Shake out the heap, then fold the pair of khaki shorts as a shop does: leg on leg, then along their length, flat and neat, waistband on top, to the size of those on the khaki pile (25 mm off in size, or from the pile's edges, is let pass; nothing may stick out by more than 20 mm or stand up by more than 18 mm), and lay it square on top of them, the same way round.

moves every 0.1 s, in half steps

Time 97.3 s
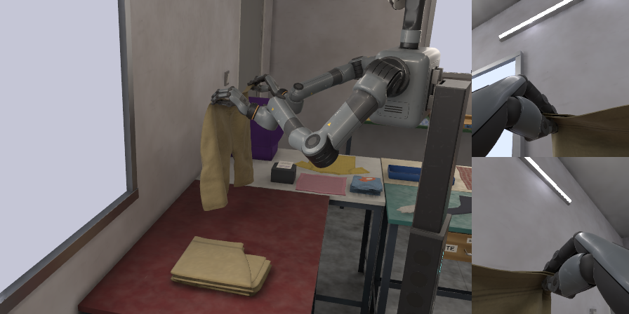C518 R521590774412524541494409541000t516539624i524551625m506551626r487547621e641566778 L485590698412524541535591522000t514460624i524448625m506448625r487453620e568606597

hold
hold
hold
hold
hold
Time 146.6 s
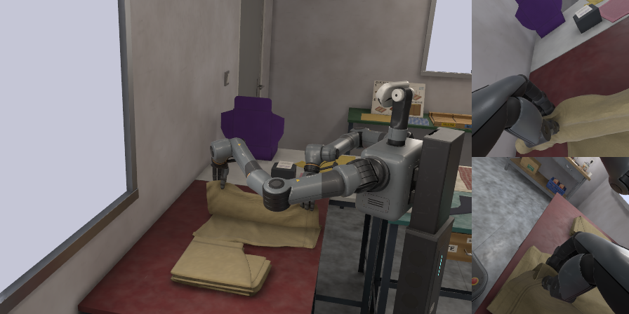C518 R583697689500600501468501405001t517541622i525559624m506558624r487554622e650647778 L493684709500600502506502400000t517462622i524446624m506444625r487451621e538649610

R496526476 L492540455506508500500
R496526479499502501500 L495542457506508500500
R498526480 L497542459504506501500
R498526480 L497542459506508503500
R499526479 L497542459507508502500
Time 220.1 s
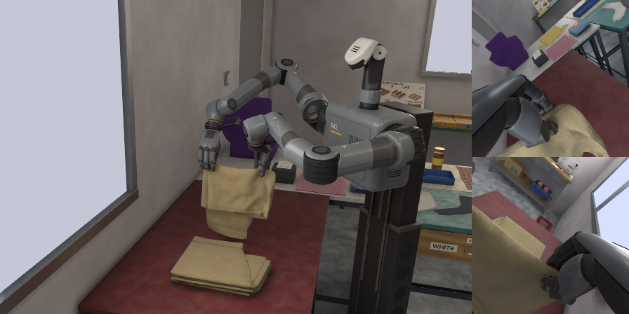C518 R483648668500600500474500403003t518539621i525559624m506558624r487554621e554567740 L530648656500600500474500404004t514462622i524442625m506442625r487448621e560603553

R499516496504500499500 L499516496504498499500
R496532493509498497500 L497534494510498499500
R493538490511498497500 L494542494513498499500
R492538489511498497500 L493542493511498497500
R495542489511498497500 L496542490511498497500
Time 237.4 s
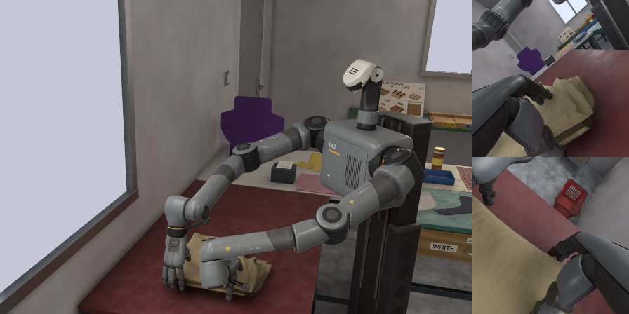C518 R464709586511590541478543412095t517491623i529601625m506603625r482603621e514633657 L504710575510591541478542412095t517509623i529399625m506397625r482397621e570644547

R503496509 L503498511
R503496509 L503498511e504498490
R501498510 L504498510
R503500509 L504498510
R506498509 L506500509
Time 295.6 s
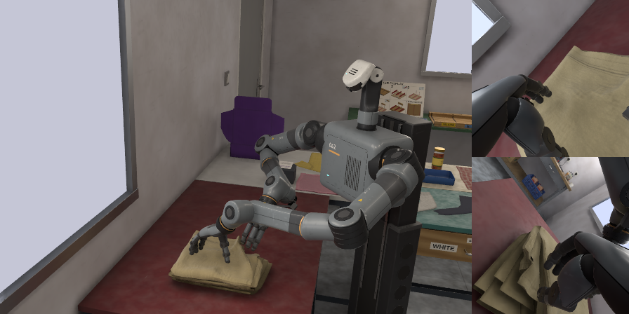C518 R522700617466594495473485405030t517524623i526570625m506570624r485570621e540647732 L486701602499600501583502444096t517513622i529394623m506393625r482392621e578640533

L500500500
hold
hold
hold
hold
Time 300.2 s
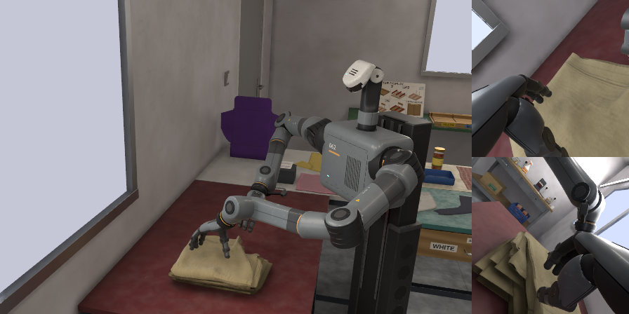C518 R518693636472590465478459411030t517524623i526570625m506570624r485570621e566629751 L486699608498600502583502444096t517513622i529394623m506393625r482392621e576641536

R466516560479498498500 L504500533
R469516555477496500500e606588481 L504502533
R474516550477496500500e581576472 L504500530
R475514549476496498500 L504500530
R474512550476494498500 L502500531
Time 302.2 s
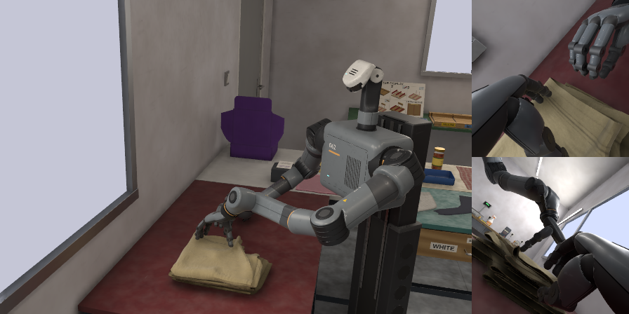C518 R497709662480557420486418445030t517524623i526570625m506570624r485570621e584668734 L489703633498600501583502444096t517513622i529394623m506393625r482392621e570647550

hold
hold
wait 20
L500508500
L500520500
L501526501
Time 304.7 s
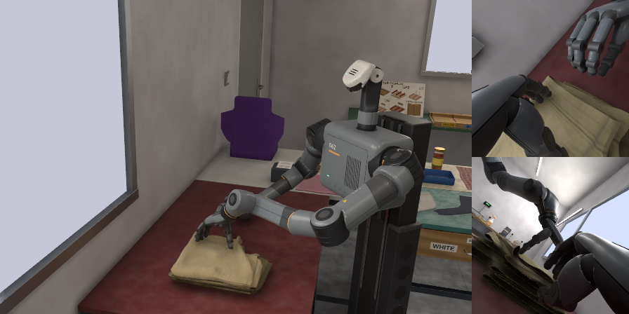C518 R497709662480557421486418444030t517524623i526570625m506570624r485570621e584668734 L489706633498600501583502444096t517513622i529394623m506393625r482392621e570648550

L500522500
L500512500
L500506500
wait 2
L500504500
hold
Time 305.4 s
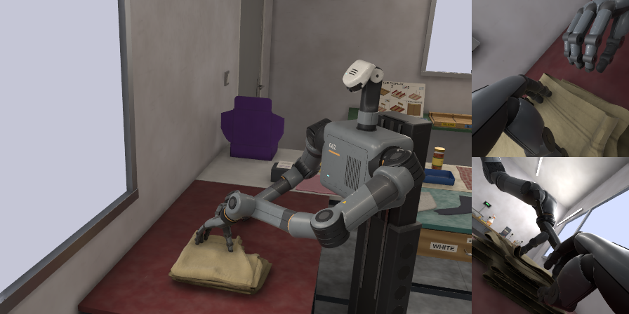C518 R498709662480557421486418444030t517524623i526570625m506570624r485570621e584668734 L489708633498600501583502444096t517514621i529394623m506393625r482392621e571649551

Lm500501500
L501504499t500498500
L501504501
hold
L501504504
L503504506t501498501
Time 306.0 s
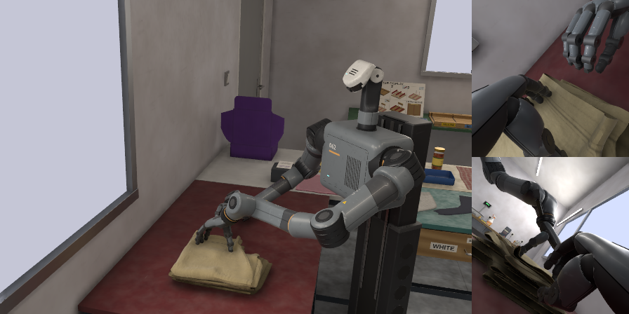C518 R498709662480557421486418444030t517524623i526570625m506570624r485570621e584668734 L489708634498600501583502444096t516513621i529394623m506393624r482392621e570649552

L503506506t501497501
L501506507t501496501
L501504507t502495501i500501500
L503504506t502495501i500502500
L503504506i500504501
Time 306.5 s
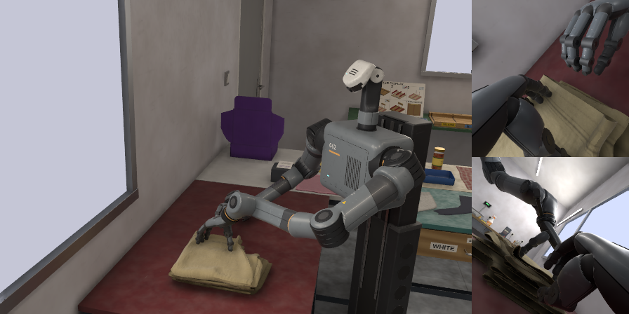C518 R498709662480557421486418444030t517524623i526570625m506570624r485570621e584668734 L490708635498600501583502444096t517510622i529395623m506393624r482392621e570650552

L501506507t501497501i499505502
L503506509t501498500i499507502
L504504507t501499500m500499500
L504506507t502498500i499505501
L503506509t501499500i499505501
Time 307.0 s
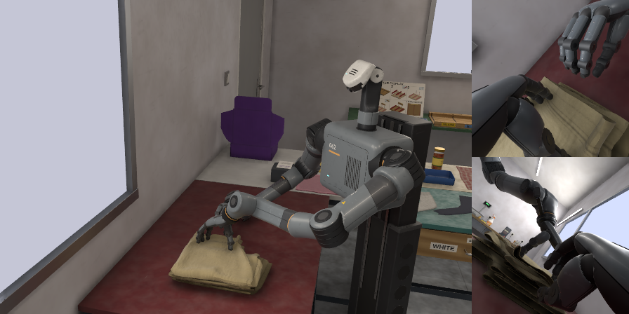C518 R498709662480557421486418444030t517524623i526570625m506570624r485570621e584668734 L490709636498600501583503444095t517509622i528401625m506394625r482392621e570650553

L503504509
L504506507i500504501m500498500
Li500504501
hold
L503506503i500504501
Li499505501
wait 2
Lm500498500
Li500504501
hold
Li500503501
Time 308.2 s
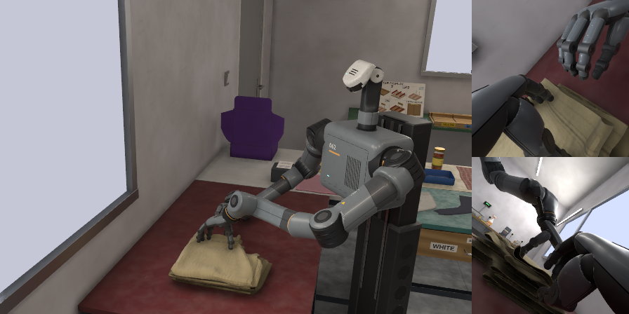C518 R498709662480557421486418444030t517524623i526570625m506570624r485570621e584668734 L490708637497600502583503444094t518509622i528404626m506393625r482392621e570651554

hold
Li500502500
Li500501500
Li500500499
hold
Li500501500
Li500501501
Li500502501
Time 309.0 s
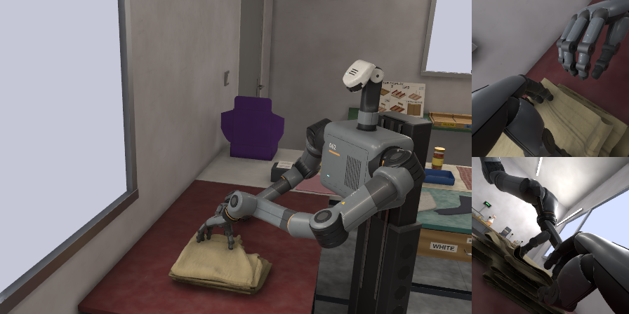C518 R498709662480557421486418444030t517524623i526570625m506570624r485570621e584668734 L490708637497600502583503444094t518509622i528403625m506393625r482392621e570651554

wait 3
Li500501500
L504506501m500499499
L507506502
L508504500
L508504500
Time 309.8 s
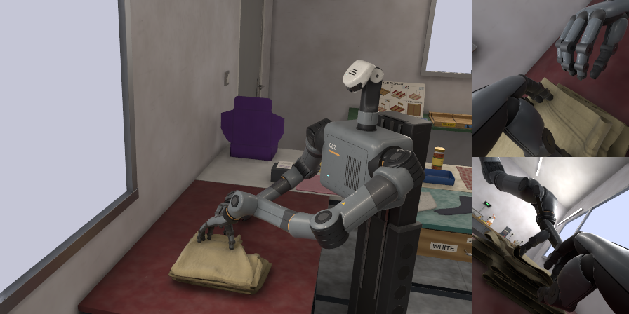C518 R497709662480557421486418444030t517524623i526570625m506570624r485570621e584668734 L491708637497600502583503444095t518508622i528402625m506392624r482392621e571651553

L508506500i500503501m500501501
L508506500
L510504499
L510506499t501500500
L507506499m500502500
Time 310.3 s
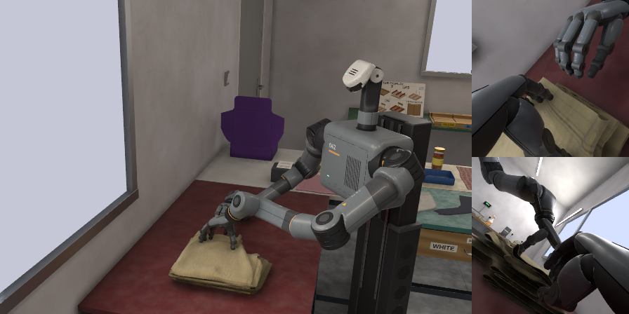C518 R497709662480557421486418444030t517524623i526570625m506570624r485570621e584668734 L492708637497600502583503444095t518508622i528402626m506392624r482392621e571651552

L507506499
L510506499i500503500
L510506499
L509506497
L509506497i500504501m500502501
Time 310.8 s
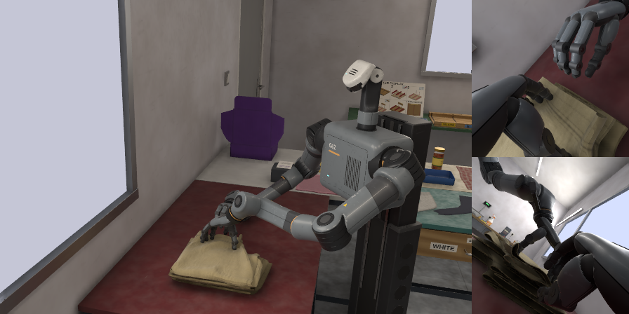C518 R497709662480557421486418444030t517524623i526570625m506570624r485570621e584668734 L494708637497600502583503444094t518507622i528402625m506392624r482392621e572651551

Li499505502
hold
Li500504500
Li500503500
Li500502500
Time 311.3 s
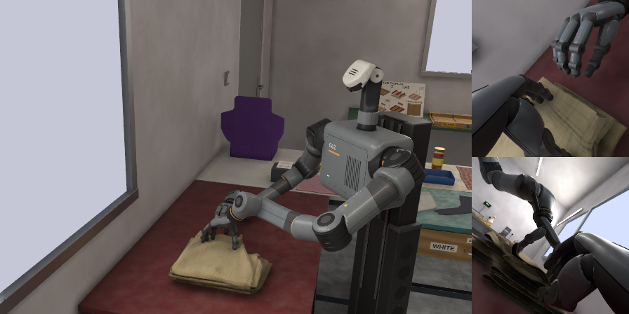C518 R497709662480557421486418444030t517524623i526570625m506570624r485570621e584668734 L494708637497600502583503444093t518507622i528402625m506393624r482392621e572652551

hold
Lm500502500
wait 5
Li500503500
Li500503500
Li500504501
Li499506502
Li499507502
Li500504501
hold
hold
Li500502500
hold
Li500502500
hold
Li500503501m500501501
Li500504501
Li500503501
hold
Lm500501500
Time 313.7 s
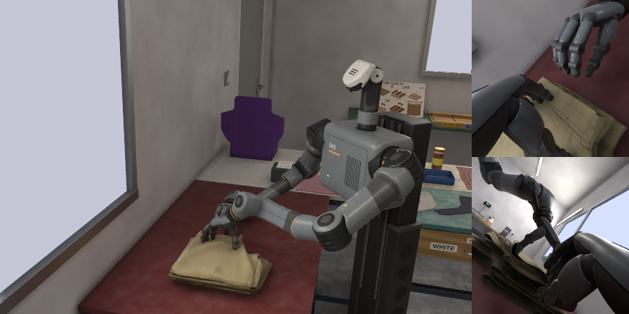C518 R497709662480557421486418444030t517524623i526570625m506570624r485570621e584668734 L494708637497600502583503444093t518507622i528403626m506393625r482392621e572652551

Li500502500
hold
Li500501500
Li500502500m500501500
L501506499i500502501
Li500503501
Lt500501500
Li500502500
hold
Rt500498500i500502500m500502500r500502500 Li500501500
Rt500492500i501508500m500507500r499508500 L503498497m500501500
Rt500490500i501510500m500509500r499510500 L503488497i500502501
L501480499497500497500
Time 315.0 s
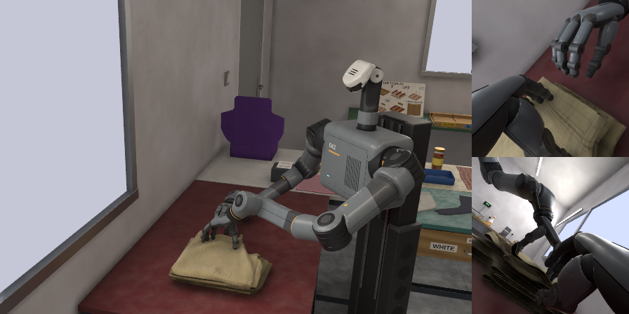C518 R497709662480557421486418444042t517518623i526577625m506576624r485577621e584668734 L494707636498600502583503444093t518508622i528403626m506394625r482392621e572651551

R500500500 L501476499t500504500i500498500
Ri500501500 L500474500t499505500i501492498m500499500
L500474497t499496502i500496499m500502500r500502500
R497500494 L502478484t500490502i500502499m500507500r501508500
R495502486 L503480469m500511500r501512500
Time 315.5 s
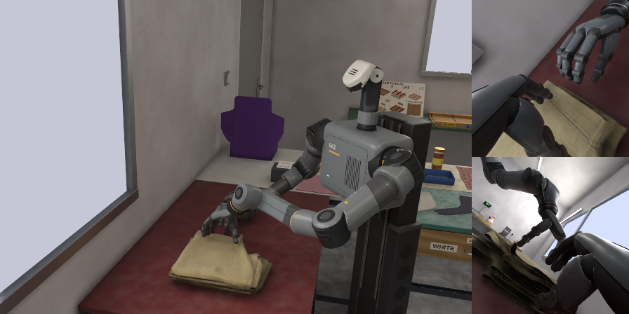C518 R497709662480557421486418444050t517514623i527580625m506580624r484580621e583668734 L495701636499600501582501443096t517509623i529399625m506395625r482394621e571648549

R495502480 L504480460t500495500i500503499m500505500
R496502482 L502482459i500503500m500505500r500504500
R495502483 L504484460t500497500m500501500r500501500
R493502484 L504482460t499500500
R495502483 L504482460t500501500m500501500
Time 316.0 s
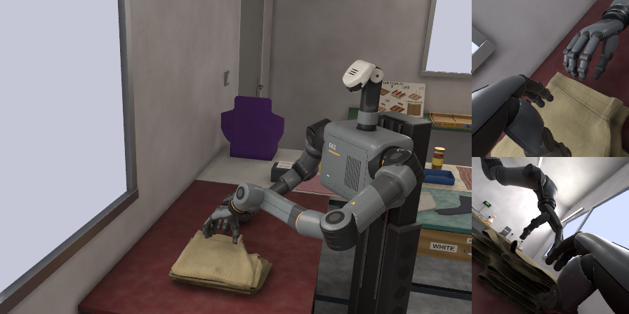C518 R495710657480557421486418444050t517514623i527580625m506580624r484580621e581670732 L495696624499600501583501444079t517500624i528405625m506404625r483404621e575645540

R495502483 L504482460t500501500
R495502483 L504482460e512478472
R495500483 L502482462
R496500490 L502488473
R499500496
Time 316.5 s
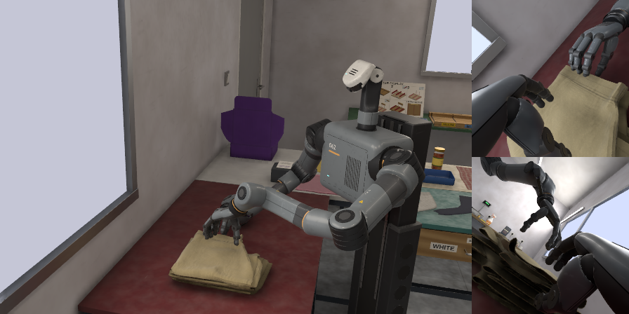C518 R494710652480557421486418444050t517514623i527580625m506580624r484580621e580671731 L496691614499600501583501444080t517501624i528406625m506405625r483405621e579641533

L500498500
hold
hold
hold
hold
L503500500
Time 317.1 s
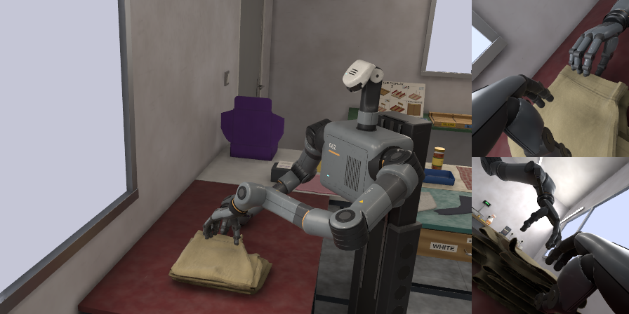C518 R494710652480557421486418444050t517514623i527580625m506580624r484580621e580671731 L496691614499600501583501444080t517501624i528406625m506405625r483405621e579641533

hold
hold
hold
R499498496501500499500
R497498491
R497498489
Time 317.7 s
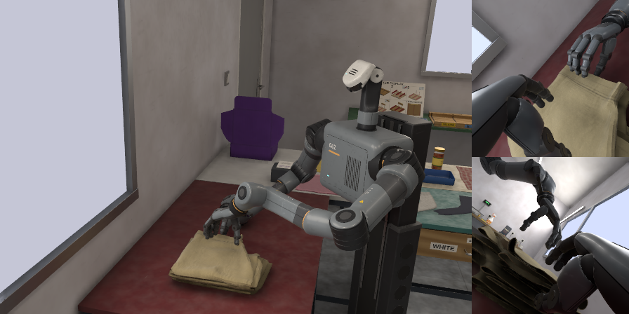C518 R494710651480558421486418444050t517514623i527580625m506580624r484580621e579671731 L496691614499600501583501444080t517501624i528406625m506405625r483405621e579641533

R497496489
R499494490
R500494492 L500500500
R499494493
R499492493
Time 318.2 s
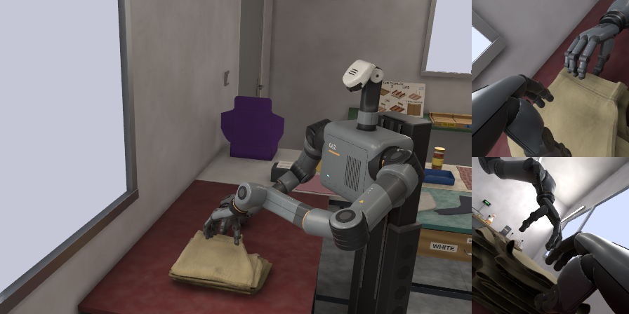C518 R493708649480558421486419444051t517513623i527580625m506580624r484580621e579672730 L496691614499600501583501444080t517501624i528406625m506405625r483405621e579641533

R497490491
R497490491
R499488493
R500488494
R499492493
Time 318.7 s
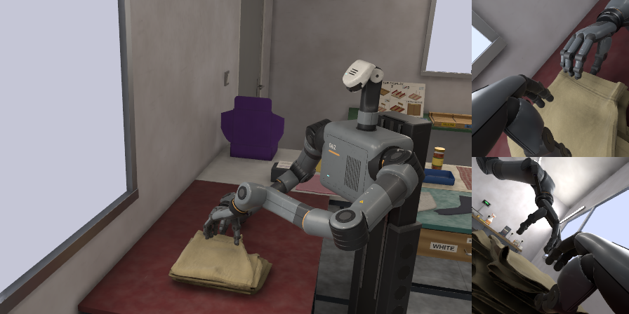C518 R493706647480558421486419444050t517513623i527580625m506580624r484580621e578671731 L496691614499600501583501444080t517501624i528406625m506405625r483405621e579641533

R497494489
R496494487
R496494487
hold
R500498497
